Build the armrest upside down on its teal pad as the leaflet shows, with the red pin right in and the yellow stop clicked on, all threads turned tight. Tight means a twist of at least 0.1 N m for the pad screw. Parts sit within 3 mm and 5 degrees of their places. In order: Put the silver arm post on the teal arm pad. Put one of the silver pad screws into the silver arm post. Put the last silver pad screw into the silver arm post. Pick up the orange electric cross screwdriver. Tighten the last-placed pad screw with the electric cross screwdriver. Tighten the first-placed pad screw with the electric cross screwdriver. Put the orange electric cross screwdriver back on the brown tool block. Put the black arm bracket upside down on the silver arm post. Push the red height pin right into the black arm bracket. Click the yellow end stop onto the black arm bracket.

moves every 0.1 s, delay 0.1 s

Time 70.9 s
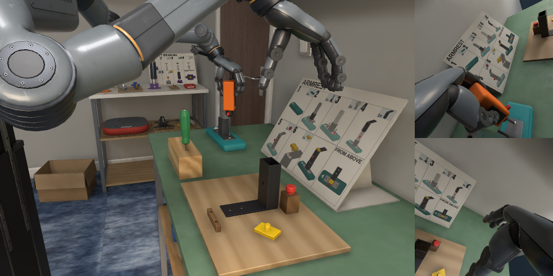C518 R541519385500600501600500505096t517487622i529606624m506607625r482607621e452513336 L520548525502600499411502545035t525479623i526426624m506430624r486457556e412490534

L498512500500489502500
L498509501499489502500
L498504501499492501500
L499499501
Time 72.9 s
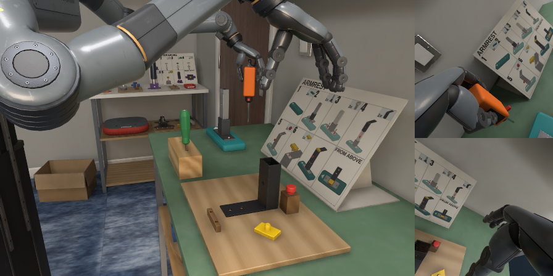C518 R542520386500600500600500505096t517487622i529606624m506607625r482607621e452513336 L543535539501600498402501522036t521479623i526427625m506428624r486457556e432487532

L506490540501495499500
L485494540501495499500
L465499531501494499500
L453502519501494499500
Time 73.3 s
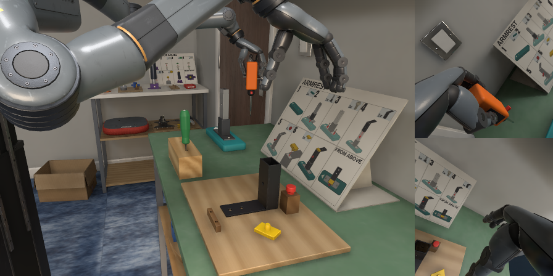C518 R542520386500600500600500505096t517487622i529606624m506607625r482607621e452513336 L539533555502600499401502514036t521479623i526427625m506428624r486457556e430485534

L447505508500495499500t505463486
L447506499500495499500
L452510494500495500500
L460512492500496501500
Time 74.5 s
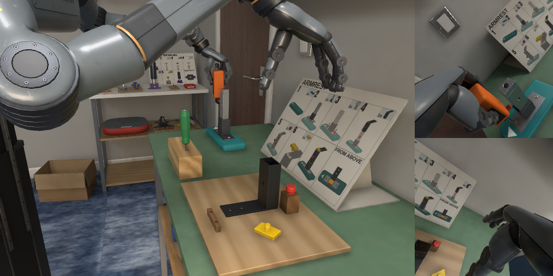C518 R542519386500600500600500505096t517487622i529606624m506607625r482607621e452513336 L511542553503600500400503505035t524479623i526426625m506429624r486457556e399485536

L501506498
L501505498
hold
hold
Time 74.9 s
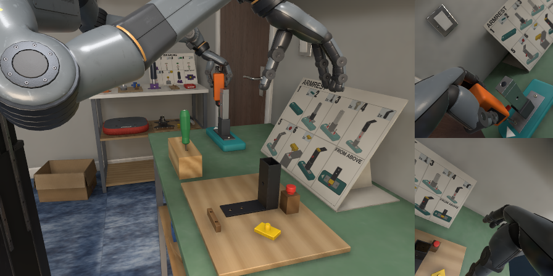C518 R542520386500600500600500505096t517487622i529606624m506607625r482607621e452513336 L511544553503600500400503505035t523479623i526427625m506429624r486457556e399486536

hold
L500500500
L500502500
L500503500
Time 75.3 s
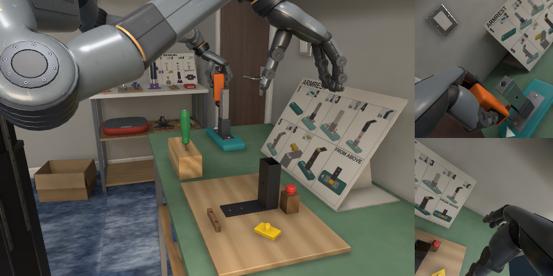C518 R542519386500600500600500505096t517487622i529606624m506607625r482607621e452513336 L511545553503600500400503505035t523479623i526427625m506429624r486457556e399487536

L500503500
L500503500
L499503499
L499504499
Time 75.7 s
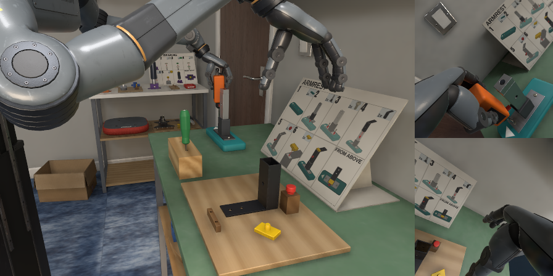C518 R542519386500600500600500505096t517487622i529606624m506607625r482607621e452513336 L511546553503600500400503505035t523479623i526427625m506429624r486457556e400487535

L500499500
hold
hold
L500499500
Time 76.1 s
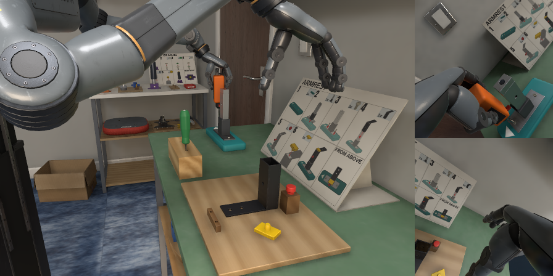C518 R542520386500600500600500505096t517487622i529606624m506607625r482607621e452513336 L511546553503600500400503505035t523479623i526427625m506429624r486457556e400487535

hold
L499499499
hold
L500503499
L500508499
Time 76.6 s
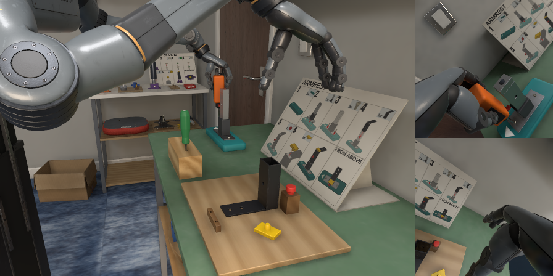C518 R542519386500600500600500505096t517487622i529606624m506607625r482607621e452513336 L511546553503600500400503505035t523479623i526427625m506429624r486457556e400487535

L499512500
L498514500
hold
L499515502t499463487
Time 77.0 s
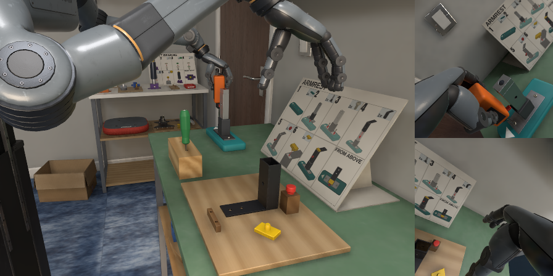C518 R541519385500600501600500505096t517487622i529606624m506607625r482607621e452512336 L511547552504600500400504505035t523479623i526426625m506429624r486457556e400488535

hold
L499515501
L498515501
hold
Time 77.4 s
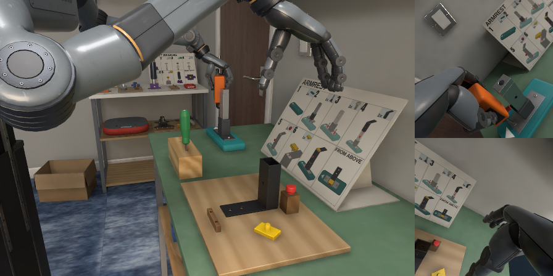C518 R541519385500600501600500505096t517487622i529606624m506607625r482607621e452513336 L512547552504600500400504505035t520479623i526426625m506428624r486457556e401488535

L498515502
hold
L498515501
L498515501
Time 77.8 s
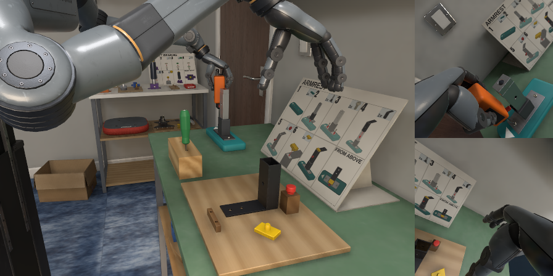C518 R541519385500600501600500505096t517487622i529606624m506607625r482607621e452513336 L512547553504600500400504505035t520479623i526426625m506428624r486457556e400488535

hold
L499515502
L499515502
hold
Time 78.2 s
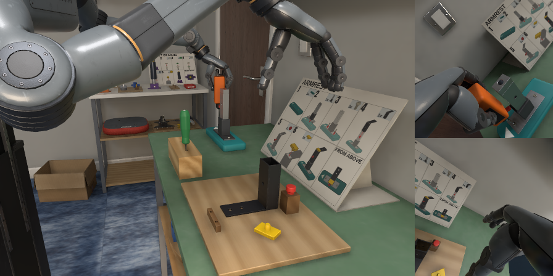C518 R541519385500600501600500505096t517487622i529606624m506607625r482607621e452513336 L512547552504600500400504505035t520479623i526426625m506428624r486457556e401488535

L498515501
hold
L498515502
L498515502
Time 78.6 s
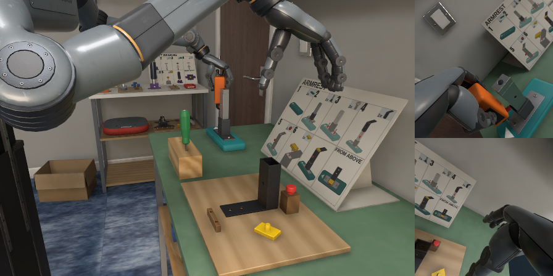C518 R541519385500600501600500505096t517487622i529606624m506607625r482607621e452513336 L512547552504600500400504505035t520479623i526426625m506428624r486457556e401488535

hold
L498515501
hold
L498515502
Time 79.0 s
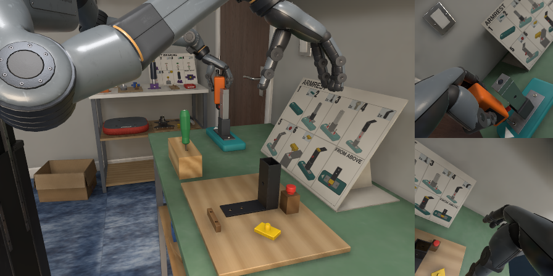C518 R541519385500600501600500505096t517487622i529606624m506607625r482607621e452513336 L512548552504600500400504505035t520479623i526426625m506428624r486457556e401489535

L499515502
hold
hold
L498514499
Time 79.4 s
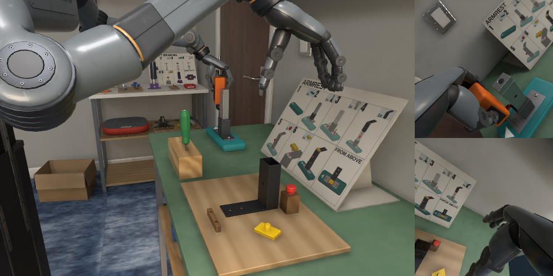C518 R541519385500600501600500505096t517487622i529606624m506607625r482607621e452513337 L512548553504600500400504503034t527479623i526426625m506431623r486457556e401489535

hold
hold
L498514500499496502500
L498514500499489502500
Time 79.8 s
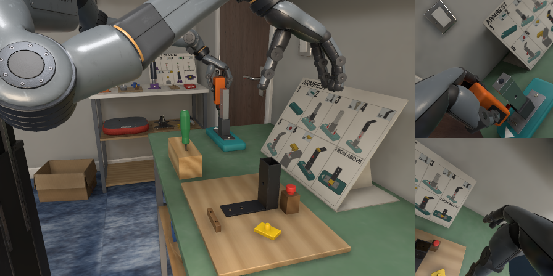C518 R541519385500600501600500505096t517487622i529606624m506607625r482607621e452513336 L512548553504600500400504502034t527479623i526426625m506431623r486457556e400489534

L498511500499488501500
L498508501499490501500
L499503502500494501500
L499497502500498501500
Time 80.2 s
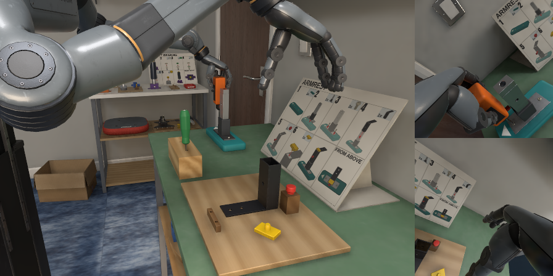C518 R541519385500600501600500505096t517487622i529606624m506607625r482607621e452513336 L512548552504600500401504485035t521479623i526426625m506428624r486457556e399492533

L499492501
L500487500
L500487499
hold
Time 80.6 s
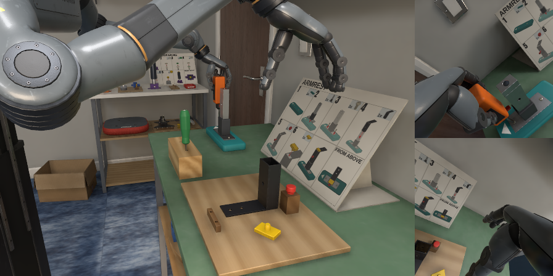C518 R542520386500600500600500505096t517487622i529606624m506607625r482607621e453513336 L512546553503600499401503485036t520479623i526426625m506428624r486457556e398491533

Lt503463486
hold
hold
hold
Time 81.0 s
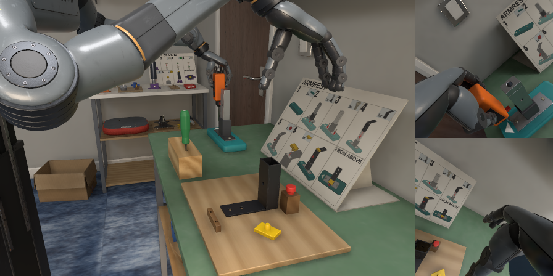C518 R542519386500600500600500505096t517487622i529606624m506607625r482607621e452513336 L511544553503600500401503485036t520479623i526427625m506428624r486457556e398490534

Lt505463486
L499499500
hold
L500499500
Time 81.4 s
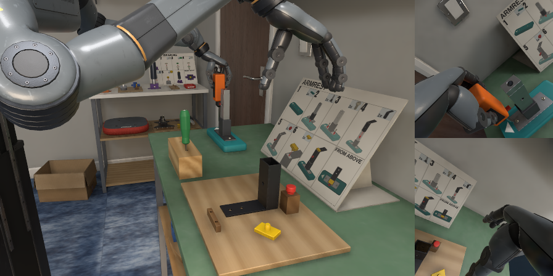C518 R542519386500600500600500505096t517487622i529606624m506607625r482607621e453513337 L511545553503600500401503485036t522479623i526426625m506429624r486457556e398490534

hold
hold
L495492500500502500500
L489484500500505500500
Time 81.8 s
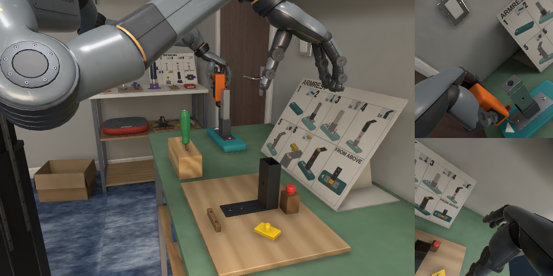C518 R542520386500600500600500505096t517487622i529606624m506607625r482607621e452513336 L511545553503600499401503485035t522479623i526426625m506429624r486457556e398490534

L477479499500509500500
L466477498500514500500
L459477498500518500500
L457478496500519500500
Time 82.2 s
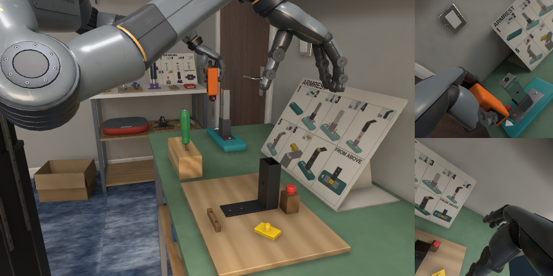C518 R542520386500600500600500505096t517487622i529606624m506607625r482607621e452513336 L500536552503600499400503502035t522479623i526426625m506429624r486457556e386481535

L457479493500519500500
L457480491500519500500
L458481488500519500500t504463486
L459482484500519500500
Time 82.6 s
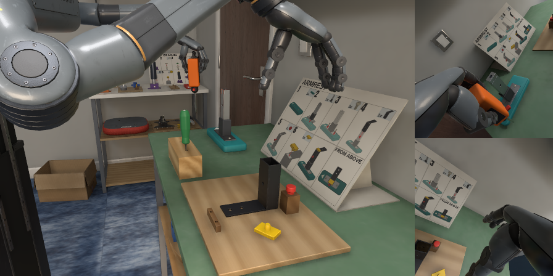C518 R542520386500600500600500505096t517487622i529606624m506607625r482607621e453513337 L482528549503600499405503530035t522479623i526426625m506429624r486457556e372478531

L462483478500519501500
L464485473500520501500
L470488467500520501500
L477491462499519501500
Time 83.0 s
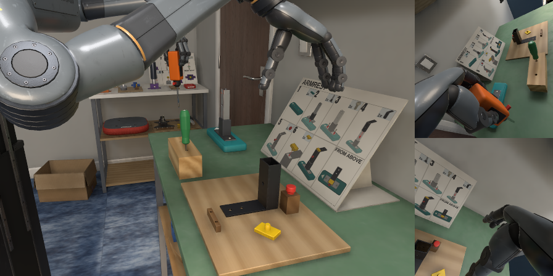C518 R542519386500600500600500505096t517487622i529606624m506607625r482607621e453513337 L467521539502600499417503556035t524479623i526426625m506429624r486457556e363477525

L486495458499519501500e493497496
L493499455500519501500e499496501
L501503453500519501500e507497507
L507506453499519501500e515498512
